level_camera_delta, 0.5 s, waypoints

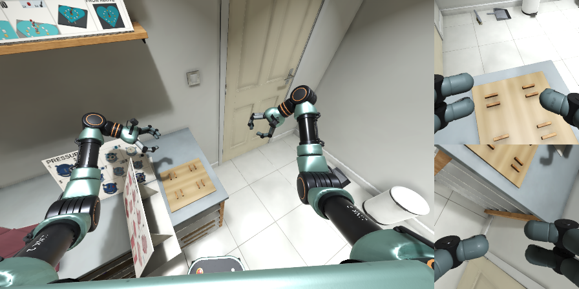R 172 465 500, -60 79 9, -70 -58 40, 28, tips 0 -23 130, 12 22 131, -12 23 131. L -272 490 455, 81 57 16, 18 2 -98, 54, tips 0 36 134, 12 -35 135, -12 -35 134. Base. Head -3 48. Camera 1620, 0 75 67, 100 0 0

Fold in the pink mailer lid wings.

R500500500500500500499t500500500i500500500m500500500 L500500500500500500501t500500500i500499500m500500500 B485549525
